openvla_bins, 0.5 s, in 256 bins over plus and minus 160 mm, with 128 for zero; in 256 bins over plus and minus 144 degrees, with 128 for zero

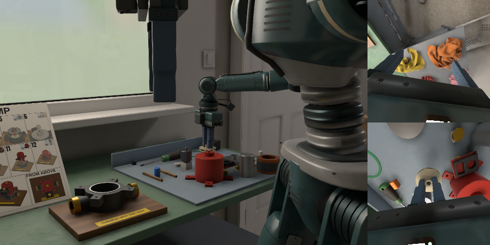R 85 77 1289, -1 98 18, 50 16 -85, 17. L -25 -41 399, 0 99 17, 12 17 -98, 110. Base. Camera 393, 0 -99 -17

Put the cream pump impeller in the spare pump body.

76 110 57 128 128 128 28 128 128 128 128 128 128 255 128 128 128
